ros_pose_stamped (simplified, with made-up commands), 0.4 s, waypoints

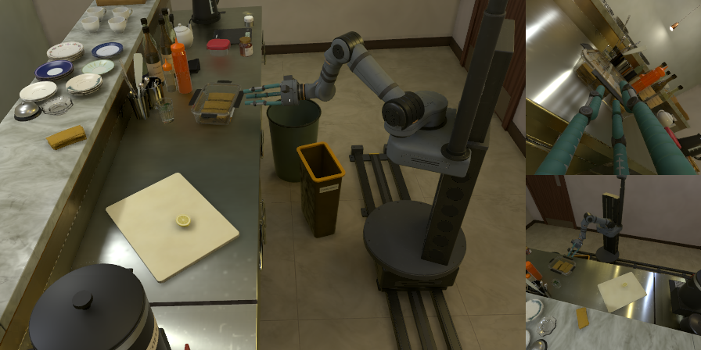R 725 60 853, 95 30 -10, 9 5 99, 36. Base. Camera 23 1463 1807, 32 -68 -66, -92 -38 -5
pose: {position: {x: 0.7247, y: 0.0600, z: 0.8528}, orientation: {x: 0.434, y: 0.603, z: 0.538, w: 0.400}}
gripper: {position: 0.0359}
base: {forward: 0.0000, left: 0.0000, turn_left: 0.000}

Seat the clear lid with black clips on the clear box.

pose: {position: {x: 0.7471, y: 0.0721, z: 0.9008}, orientation: {x: 0.375, y: 0.752, z: 0.477, w: 0.258}}
gripper: {position: 0.0000}
base: {forward: 0.0000, left: -0.0001, turn_left: 0.000}
